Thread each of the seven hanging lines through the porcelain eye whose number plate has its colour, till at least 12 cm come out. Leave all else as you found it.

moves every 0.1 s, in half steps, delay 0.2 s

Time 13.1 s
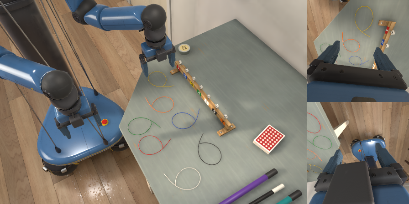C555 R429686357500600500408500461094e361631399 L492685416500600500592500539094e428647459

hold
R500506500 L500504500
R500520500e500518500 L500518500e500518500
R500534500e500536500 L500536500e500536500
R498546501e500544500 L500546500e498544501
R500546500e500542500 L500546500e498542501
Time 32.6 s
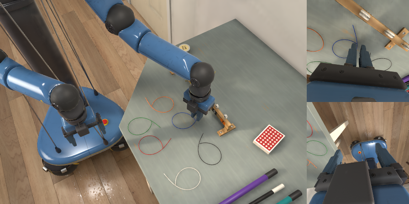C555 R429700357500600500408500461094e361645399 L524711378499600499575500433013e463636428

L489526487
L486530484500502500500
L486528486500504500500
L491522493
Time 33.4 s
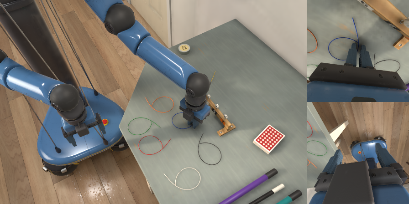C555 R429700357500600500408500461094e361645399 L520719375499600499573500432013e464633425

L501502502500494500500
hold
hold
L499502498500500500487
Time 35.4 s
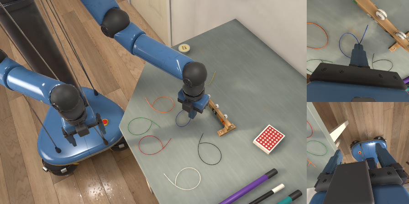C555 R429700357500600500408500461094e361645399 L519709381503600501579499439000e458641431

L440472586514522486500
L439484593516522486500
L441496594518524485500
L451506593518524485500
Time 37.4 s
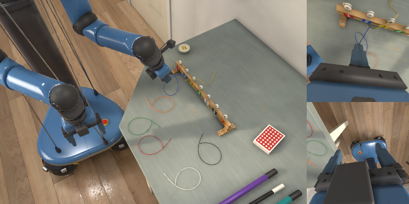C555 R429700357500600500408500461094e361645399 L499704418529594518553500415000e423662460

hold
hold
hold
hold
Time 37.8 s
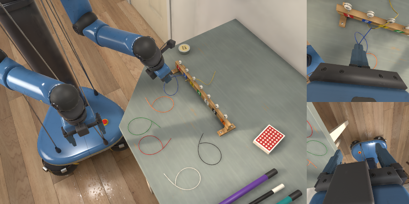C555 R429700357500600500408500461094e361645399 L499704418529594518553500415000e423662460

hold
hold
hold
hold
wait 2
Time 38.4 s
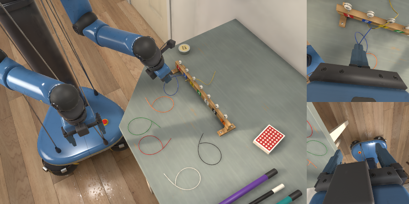C555 R429700357500600500408500461094e361645399 L499704418529594518553500415000e423662460

hold
hold
hold
hold
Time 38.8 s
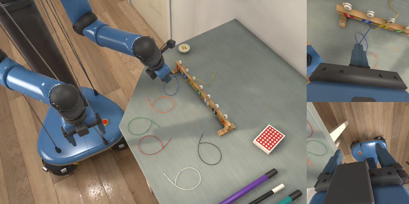C555 R429700357500600500408500461094e361645399 L499704418529594518553500415000e423662460

hold
hold
hold
hold
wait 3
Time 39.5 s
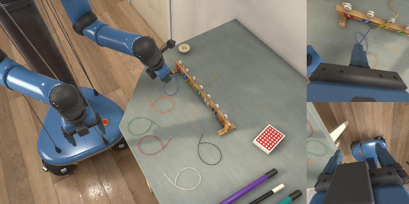C555 R429700357500600500408500461094e361645399 L499704418529594518553500415000e423662460

hold
hold
hold
hold
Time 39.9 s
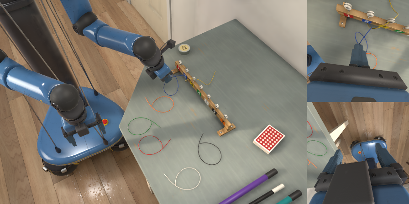C555 R429700357500600500408500461094e361645399 L499704418529594518553500415000e423662460

hold
hold
hold
hold
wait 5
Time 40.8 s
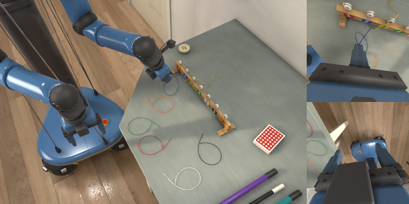C555 R429700357500600500408500461094e361645399 L499704418529594518553500415000e423662460

hold
hold
hold
hold
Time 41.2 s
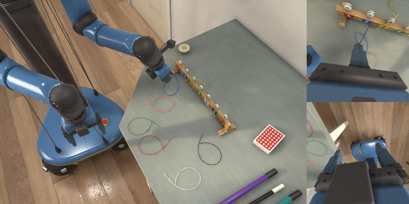C555 R429700357500600500408500461094e361645399 L499704418529594518553500415000e423662460

hold
hold
hold
hold
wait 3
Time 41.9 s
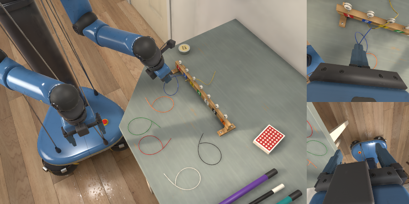C555 R429700357500600500408500461094e361645399 L499704418529594518553500415000e423662460

hold
hold
hold
hold
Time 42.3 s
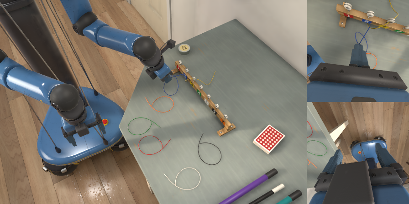C555 R429700357500600500408500461094e361645399 L499704418529594518553500415000e423662460

hold
hold
hold
hold
hold
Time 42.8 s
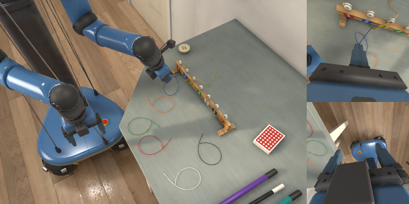C555 R429700357500600500408500461094e361645399 L499704418529594518553500415000e423662460

hold
hold
hold
hold
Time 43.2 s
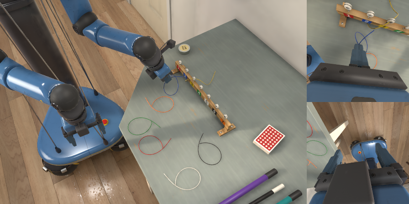C555 R429700357500600500408500461094e361645399 L499704418529594518553500415000e423662460

L505502485497500503500
L513506467495500508500
L522514451493500511500
L524522438490502514500
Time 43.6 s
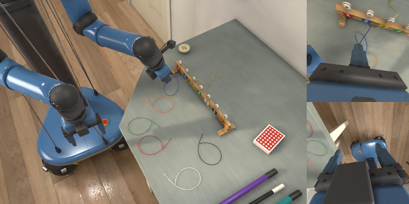C555 R429700357500600500408500461094e361645399 L500705417528594518553500415000e424661459

L524526433489502517500
L524528433489502517500
L523528434489500517500
L521528437488500515500
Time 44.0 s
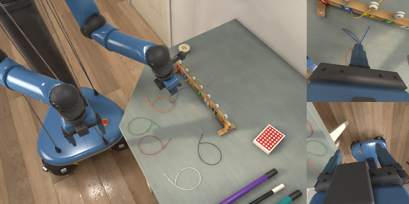C555 R429700357500600500408500461094e361645399 L505709404518598512553501415000e435658450

L523526440488502515500
L521522447488502515500
L516512462492500512500
L511506477494500507500
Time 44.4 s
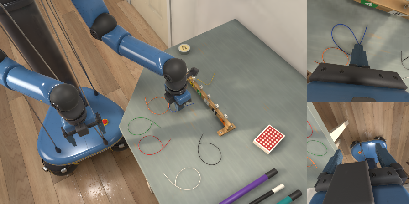C555 R429700357500600500408500461094e361645399 L510716390505600504552501415000e447651440

L505504490
L501504497498500501516
hold
hold
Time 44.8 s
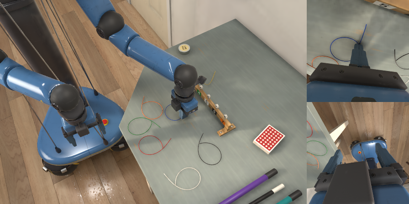C555 R429700357500600500408500461094e361645399 L512718384499600500552500414000e453647436

hold
hold
hold
L498500501
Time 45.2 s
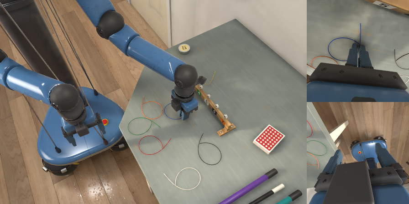C555 R429700357500600500408500461094e361645399 L512719384499600499552500414016e453647436

L492500495
L484500491
hold
L495500498
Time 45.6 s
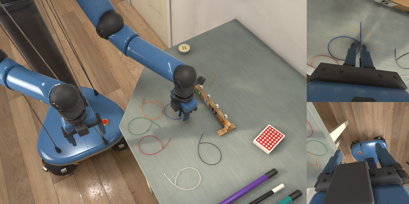C555 R429700357500600500408500461094e361645399 L511719383499600499552500414016e452647436

hold
hold
L504500500500510500497
L509500501500518500484
L508500499
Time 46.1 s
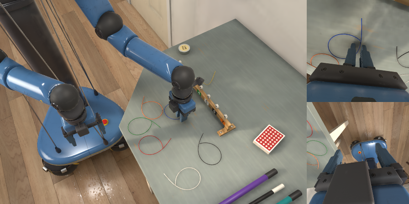C555 R429700357500600500408500461094e361645399 L510719383499600499552500414016e452647436

L504500499500504500500
hold
hold
hold
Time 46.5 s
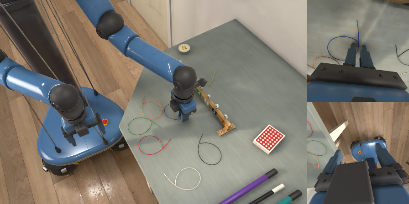C555 R429700357500600500408500461094e361645399 L511719383499600499544500410016e453646435

hold
hold
L501496502
L498476505501500497500
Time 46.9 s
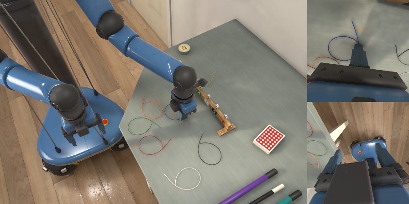C555 R429700357500600500408500461094e361645399 L511719383499600499544500410000e453646435

L492454514502500495500
L478440534507500489500
L466434557510500481500
L456446576511498479500
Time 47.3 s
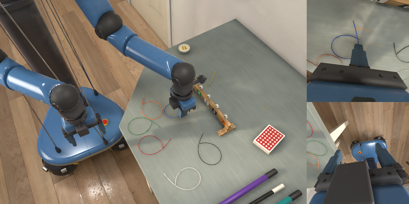C555 R429700357500600500408500461094e361645399 L511713384501600500544500410000e450648437

L452464590511498479500
L460486594513500478500
L471500588513500478500
L488508564510500481500
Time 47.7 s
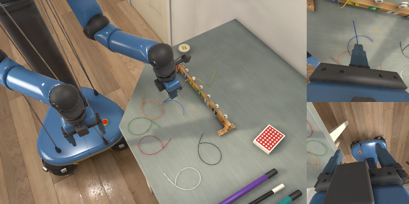C555 R429700357500600500408500461094e361645399 L504703397514599506545499411000e435658449

L501510538508500486500
L506508517
hold
hold
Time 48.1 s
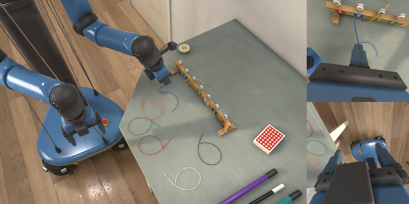C555 R429700358500600500408500461094e361645399 L499703414530594514545499411000e424661459

hold
hold
hold
L501500502502510499500
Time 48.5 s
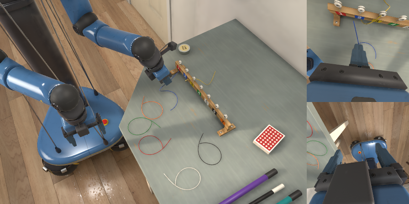C555 R429700357500600500408500461094e361645399 L500703415530594515545500411000e424662460

L502500506502522499500
L503500508500526500500
L502500506498526501500
L502498506500526500500
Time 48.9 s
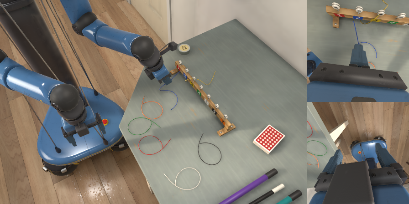C555 R429700357500600500408500461094e361645399 L500703415532594513537501407000e423662461

L504498505500524500500
L507500506500516500500
L509500507
L511500507
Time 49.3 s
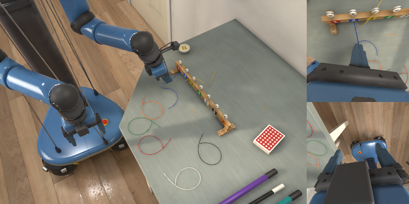C555 R429700357500600500408500461094e361645399 L500703417533594506518500402000e421662463

L514500508
L514500510
L515500512499500498500
L520504514500500489500
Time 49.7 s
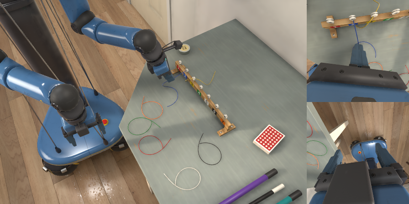C555 R429700357500600500408500461094e361645399 L503703418534594506516500401000e421662463

L526506518504500482500
L529506521506500476500
L531502520504500475500
L528498517504500477500
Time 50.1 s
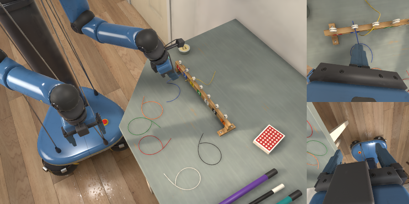C555 R429700357500600500408500461094e361645399 L507704421539592506516500401000e420662464

L523496515503500480500
L512496508
L503498503500500496500
hold
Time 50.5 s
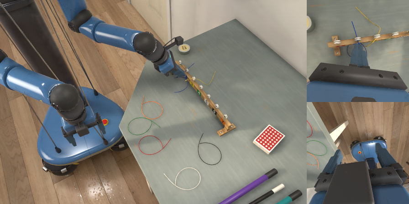C555 R429700357500600500408500461094e361645399 L514704425555583509516500401000e417662467

hold
L500500500500480504500
L502498499498460507500
L504498494498446505500
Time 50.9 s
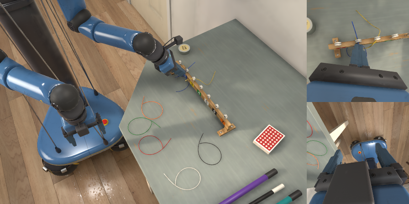C555 R429700357500600500408500461094e361645399 L514704425557582509516500401000e416662467

L504500492499436503500
L504500492500432500500
L504500492500432500500
L504500492500438500500
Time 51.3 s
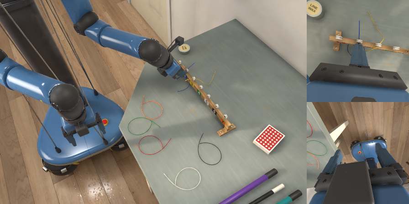C555 R429700357500600500408500461094e361645399 L515704425546584528552500415000e426661459

L504500492500446500500
L502500495500456500500
L503500497500470500500
L501500497501484502500
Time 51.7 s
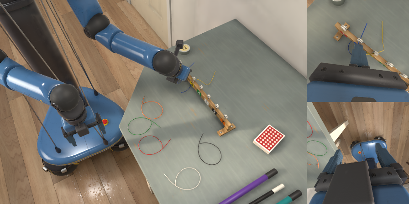C555 R429700357500600500408500461094e361645399 L516704423529584547586500448000e438657448

L500498500
hold
hold
L500500500499500498510
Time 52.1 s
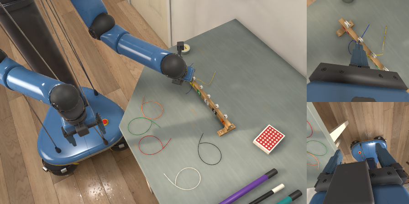C555 R429700357500600500408500461094e361645399 L516705422521584551592501462000e443654444

hold
hold
hold
hold
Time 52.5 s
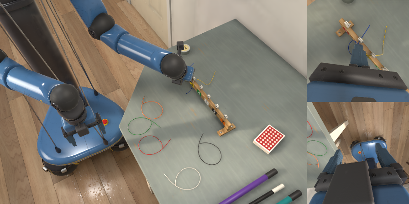C555 R429700357500600500408500461094e361645399 L516705422521584551592500462000e443654444

hold
hold
hold
L498498501499508503523
L492496503493542505500
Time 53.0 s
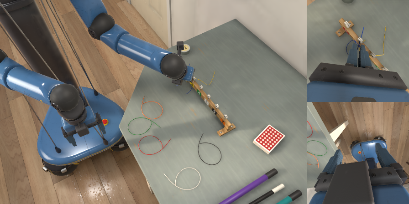C555 R429700357500600500408500461094e361645399 L516705422521584551592500462010e443654444

L488492507488570507514
L488492507491552505500
L498494505497522503500
L519492516493524509500
